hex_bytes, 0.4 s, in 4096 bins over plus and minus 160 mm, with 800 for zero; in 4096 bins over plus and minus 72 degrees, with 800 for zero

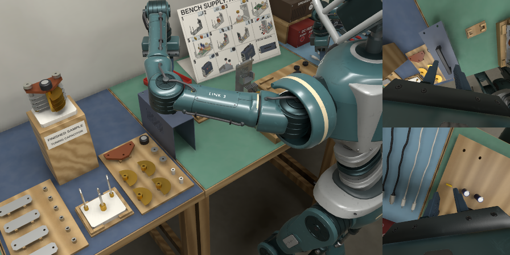R 485 929 1403, 20 98 -7, -33 0 -94, 33. L -120 756 1100, -1 100 -5, 100 1 -3, 38. Base. Camera 1001, -3 67 74, 100 4 0

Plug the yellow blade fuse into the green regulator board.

82482D89779B81C9C5BD67887E48207EB81C631B61800800800
